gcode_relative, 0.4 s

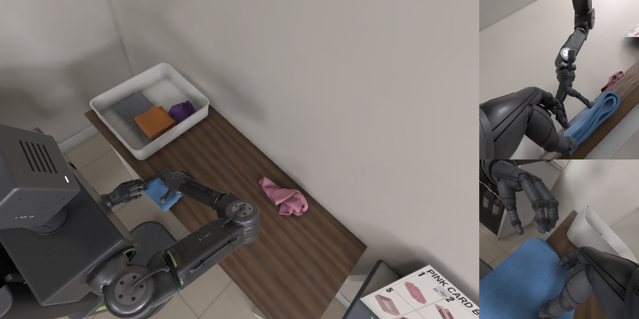R 326 86 826, 0 -1 -100, 2 100 -1, 69, tips 12 -1 105, 17 80 105, 3 81 105, -11 81 102, -23 80 90. L 230 122 844, 80 -21 -56, -54 15 -83, 51, tips 13 -8 105, 18 -71 105, 3 -71 105, -11 -71 102, -23 -74 92. Base. Camera 188 -304 1828, 40 24 -89, 70 -70 13

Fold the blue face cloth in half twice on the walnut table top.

T1 G91 G1 X-0.6 Y-0.1 Z0.1 A0.0 B0.0 C0.0 S74.7
T1 M100 (thumb) 0.7 0.6 -0.3
T1 M100 (ring) 0.0 -2.3 0.1
T1 M100 (little) -0.2 1.7 -1.1
T2 G91 G1 X-19.5 Y-30.4 Z-20.3 A-0.4 B-0.9 C6.8 S51.3
